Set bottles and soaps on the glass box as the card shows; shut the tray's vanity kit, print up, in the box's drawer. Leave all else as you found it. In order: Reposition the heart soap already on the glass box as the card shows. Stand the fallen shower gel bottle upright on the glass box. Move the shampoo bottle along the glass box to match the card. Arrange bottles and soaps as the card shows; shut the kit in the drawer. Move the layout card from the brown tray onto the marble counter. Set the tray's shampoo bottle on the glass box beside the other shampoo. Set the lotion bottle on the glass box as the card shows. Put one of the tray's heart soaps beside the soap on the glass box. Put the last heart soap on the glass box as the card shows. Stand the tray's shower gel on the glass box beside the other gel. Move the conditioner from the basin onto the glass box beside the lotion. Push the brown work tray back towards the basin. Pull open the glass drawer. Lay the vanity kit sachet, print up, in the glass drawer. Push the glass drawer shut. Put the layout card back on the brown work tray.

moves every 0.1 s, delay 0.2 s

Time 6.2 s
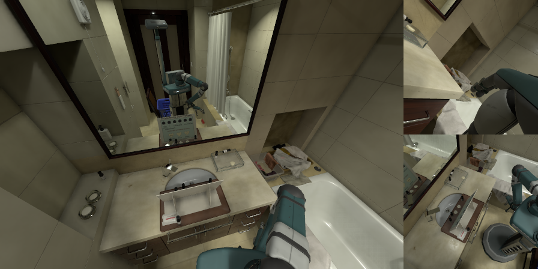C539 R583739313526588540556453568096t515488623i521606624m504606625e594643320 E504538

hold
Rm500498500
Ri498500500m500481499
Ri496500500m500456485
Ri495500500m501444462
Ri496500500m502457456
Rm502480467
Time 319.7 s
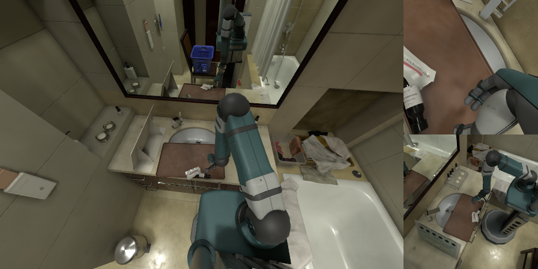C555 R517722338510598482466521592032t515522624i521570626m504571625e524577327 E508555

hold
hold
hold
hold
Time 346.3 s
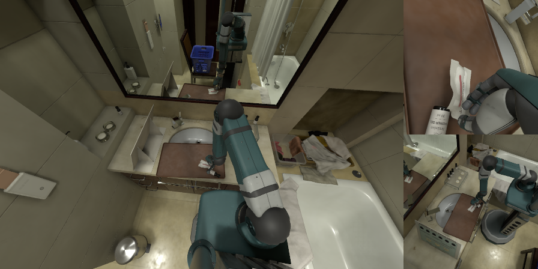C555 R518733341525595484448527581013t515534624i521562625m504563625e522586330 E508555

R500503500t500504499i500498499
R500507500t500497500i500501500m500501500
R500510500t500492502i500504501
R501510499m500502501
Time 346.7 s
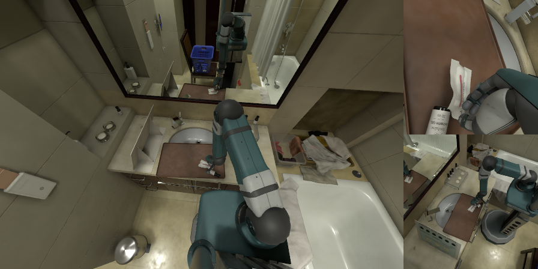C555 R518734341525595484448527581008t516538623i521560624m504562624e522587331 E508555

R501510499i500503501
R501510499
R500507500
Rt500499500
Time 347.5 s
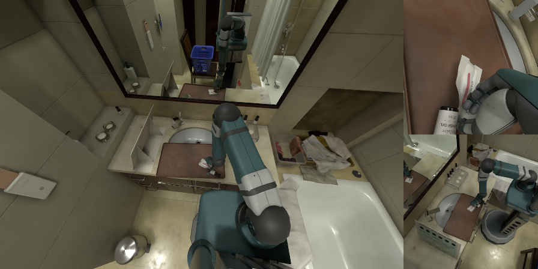C555 R518739341525596484448527581017t515530624i521561624m504564625e522592332 E508555

R501506499i501506502
R501508499i501507502
R502508498i501509502
R503508497i501512503
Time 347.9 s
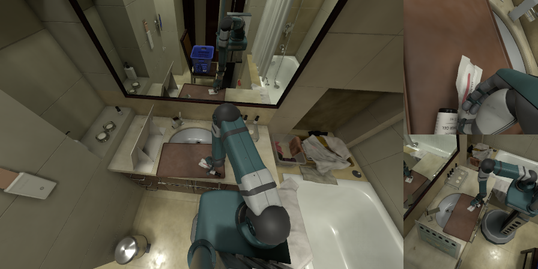C555 R518739342524596485448526582016t515530624i521558624m504564625e522593333 E508555

R503509497i501513503
Ri501515503
R503509497i501516504
Ri501518504
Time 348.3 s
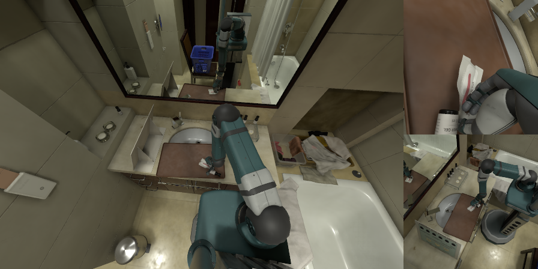C555 R517740342524596485448526582015t515530624i521557623m504562624e521593333 E508555

Ri501519505m499503502
Ri502520505
Ri502522505m499504502
Ri502523505
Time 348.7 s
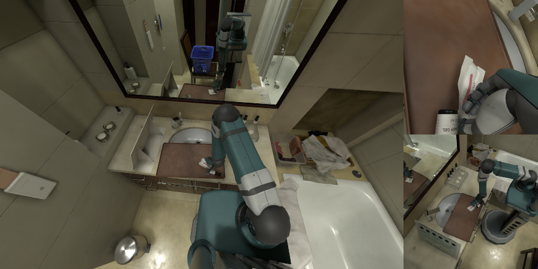C555 R517740342524596485448526582014t515530624i520558623m504562625e521593333 E508555

Ri503524505m500505502
R502509498498501500500t500497500i503527504m500506502
R503511498497507502500i503528504m500507502
R503511498497512503500t500494501i503532503m500509502
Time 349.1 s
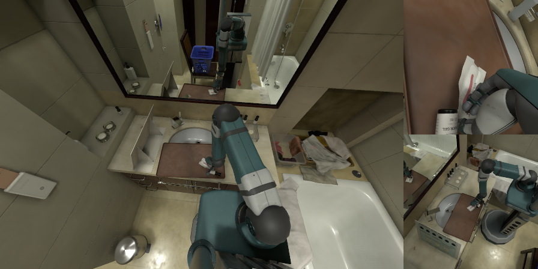C555 R517739342524596484449526582015t515530624i521558624m504563625e521593333 E508555

R503511497497513504500i503534503m500509502
R502511497497513504500t501493501i503538502m500511502
R502511497497512504500t502493500i503539501m501511502
R502512497497510503500t502493501i503539501m501511503
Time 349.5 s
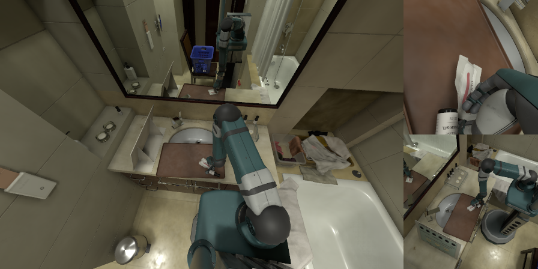C555 R517740341514597479463525589020t514528624i521560624m504566624e522593333 E508555

R501512498t502494500i503539500
R501512499498502500500t503495500i503538500
Rt503496500i502538500m500508504
Ri502538500
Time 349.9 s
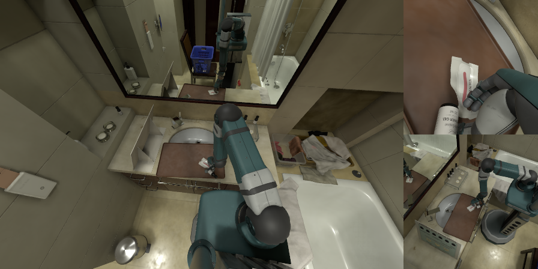C555 R517739341509597477470525592030t515522624i522566624m504570624e523593334 E508555

R500512500t502498501
Rt502499501m500507504
Ri502537499m500507504
Rt502499500
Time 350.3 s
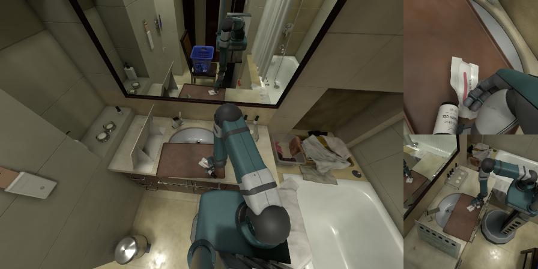C555 R517739341509597477470524592031t515523625i521568625m504570625e523593334 E508555

Rt502500500m500507504
Ri502535499
Rm501506503
Rm501506503
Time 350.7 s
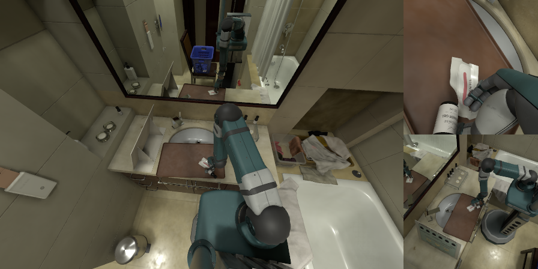C555 R517739341509597477470524592031t515523624i521569625m504570625e523593334 E508555

Rt502500500i501532499
Ri501532500
Ri501530500
Rm500507503
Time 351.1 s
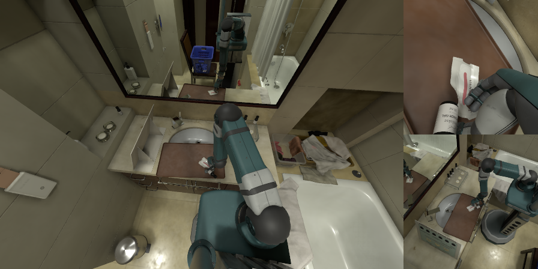C555 R517739341509597478470524592031t515524624i521571625m504569626e523593334 E508555

Rt501499501i502528501
Ri502527501
hold
Rt501500500i502526500
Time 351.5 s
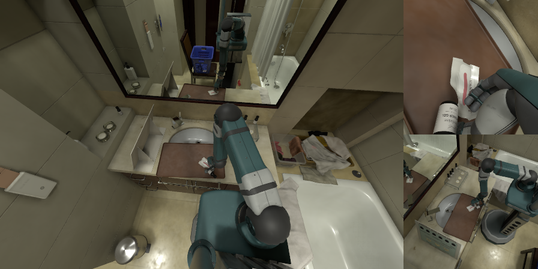C555 R517739341509597478470524592031t515524625i521571625m504569626e523593334 E508555

hold
Rm500507502
Ri502525501
hold
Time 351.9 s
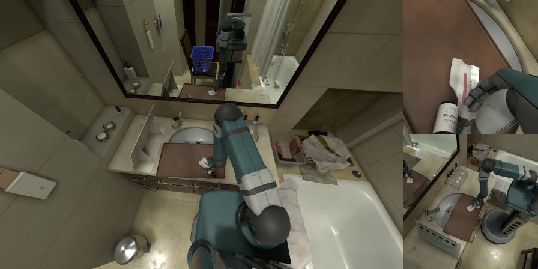C555 R517739341509597478470524592030t516525625i521571625m504569626e523593334 E508555

Ri501524501
Rt500499500
Ri501523501m500507502
hold
